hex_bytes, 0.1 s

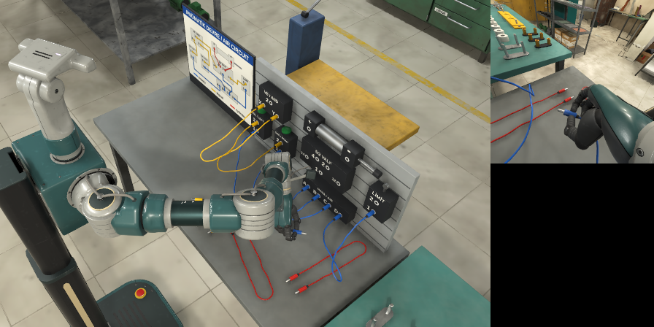R 155 1176 778, 42 90 -12, -36 4 -93, 0, tips 18 35 106, 19 56 108, 7 45 62, -10 43 56, -22 42 50. Base. Camera 1277, 0 74 67, 100 0 0

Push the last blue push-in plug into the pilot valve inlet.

80874279E8FC7DE6B3FFF800800800800800800800800800800800800800800800800800800
